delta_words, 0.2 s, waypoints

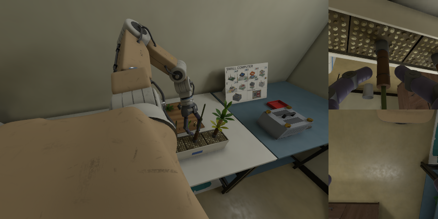R 380 308 -185, 0 100 0, -23 0 97, 126, tips 0 -74 146, 0 74 147. L 152 468 380, 29 87 -41, 82 0 58, 27, tips 0 23 146, 0 -21 146. Base. Head 77 40. Camera 615, 0 65 76, 100 0 0

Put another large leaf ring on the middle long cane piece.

R near 1 tipaway 0t500500500i500500500 L left 44 up 23 away 72 ccw 15 open 1t500500500i500499500 B500500500 E500500
